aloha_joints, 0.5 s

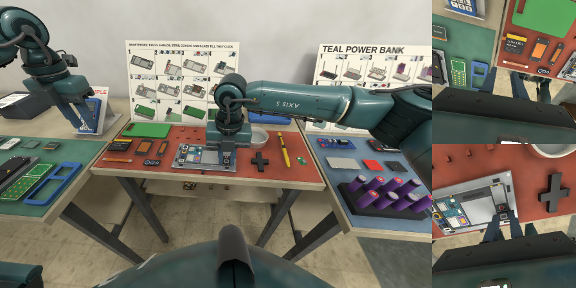R joints 92 15 -91 95 -88 90 -101, 429 1 29, 0 0 -100, 0 -100 0, 21. L joints 101 69 -84 97 -84 107 -151, 437 387 132, -1 0 -100, 0 -100 0, 31. Torso joints 305. Base. Camera 112 7 385, 73 6 -68, 8 -100 0
[1.768, 1.200, -1.461, 1.693, -1.459, 1.860, -2.628, 0.29, 1.607, 0.265, -1.582, 1.650, -1.534, 1.566, -1.759, 0.19, 0.305, 0.000, 0.000, 0.000]

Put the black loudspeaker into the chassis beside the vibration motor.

[1.768, 1.199, -1.461, 1.692, -1.459, 1.861, -2.629, 0.29, 1.603, 0.266, -1.585, 1.649, -1.538, 1.562, -1.761, 0.18, 0.305, 0.000, 0.000, 0.000]
